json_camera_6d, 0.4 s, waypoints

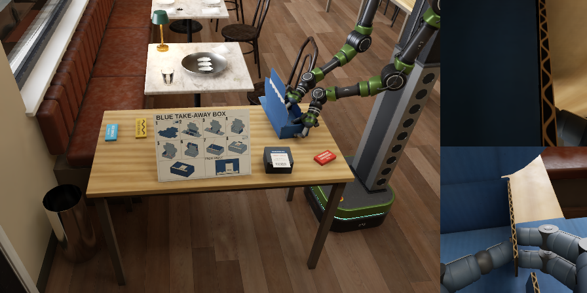R 305 -222 2029, -87 42 26, -12 -69 72, 0, tips 0 -6 127, 12 8 131, -12 8 130. L 371 -61 1876, -63 65 42, 20 66 -73, 4, tips 0 12 127, 12 -10 128, -12 -9 128. Base. Camera 1173, 3 -76 -65
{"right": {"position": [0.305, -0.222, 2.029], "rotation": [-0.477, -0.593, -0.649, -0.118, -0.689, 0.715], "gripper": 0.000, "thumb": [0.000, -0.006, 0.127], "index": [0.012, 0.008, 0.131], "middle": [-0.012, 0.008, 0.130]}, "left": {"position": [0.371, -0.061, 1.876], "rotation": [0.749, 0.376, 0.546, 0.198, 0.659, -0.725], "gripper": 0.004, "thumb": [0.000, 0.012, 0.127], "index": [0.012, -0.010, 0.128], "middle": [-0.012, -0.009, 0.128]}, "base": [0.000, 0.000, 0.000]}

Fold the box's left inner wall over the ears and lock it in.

{"right": {"position": [0.300, -0.220, 2.031], "rotation": [-0.483, -0.592, -0.645, -0.119, -0.685, 0.718], "gripper": 0.000, "thumb": [0.000, 0.004, 0.121], "index": [0.012, -0.002, 0.125], "middle": [-0.012, -0.002, 0.125]}, "left": {"position": [0.366, -0.058, 1.878], "rotation": [0.751, 0.374, 0.544, 0.197, 0.660, -0.725], "gripper": 0.000, "thumb": [0.000, 0.005, 0.125], "index": [0.012, -0.008, 0.128], "middle": [-0.012, -0.006, 0.127]}, "base": [0.000, 0.000, -0.001]}
